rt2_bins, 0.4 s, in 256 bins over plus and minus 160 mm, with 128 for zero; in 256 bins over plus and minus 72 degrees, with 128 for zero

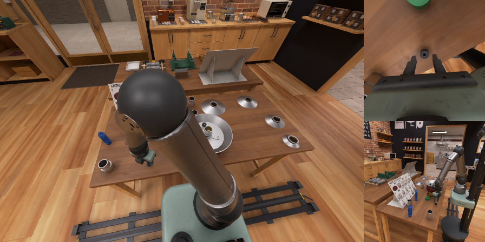R 288 284 49, 0 0 -100, -47 -88 0, 42. Base. Camera 8 138 709, 63 -10 -77, -16 -99 0

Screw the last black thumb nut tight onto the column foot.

0 128 128 125 128 128 128 157 128 128 128
